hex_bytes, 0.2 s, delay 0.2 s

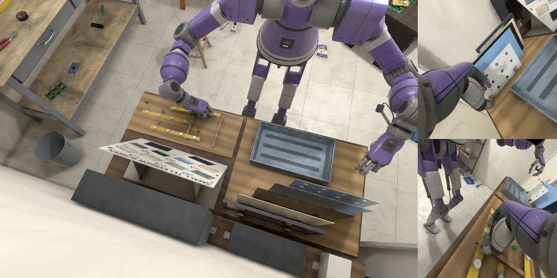R -99 988 539, 4 100 -1, 98 -4 -20, 13, tips 17 27 106, 18 67 108, 6 43 74, -10 40 66. L 486 837 234, -6 98 -20, 61 19 77, 30, tips 15 -25 124, 23 -70 126, 7 -70 125, -10 -40 67. Camera 1853, -6 92 38, 100 7 0

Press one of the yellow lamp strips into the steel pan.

800800800800800800EE88008288058007D0800800800800800800800800800800800800800B04800800800800800800800800800800800800
